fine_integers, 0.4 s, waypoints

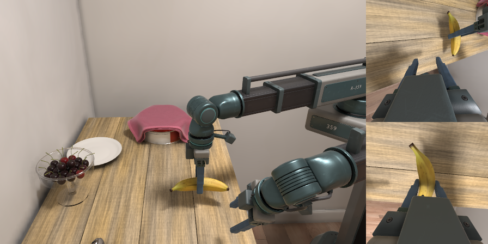R 605 -408 926, 1 -1 -100, -70 -71 0, 39. L 680 -234 969, -15 -55 -82, -68 -54 49, 48. Camera 1157 42 1499, -65 -61 -46, -68 73 0
60496,-40846,92606,29005,-11916,135,3882,68044,-23425,96884,23327,-9953,1114,4755

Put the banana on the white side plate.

62058,-54269,92689,30396,-5539,783,3613,65454,-26722,96875,22020,-12751,1797,4755
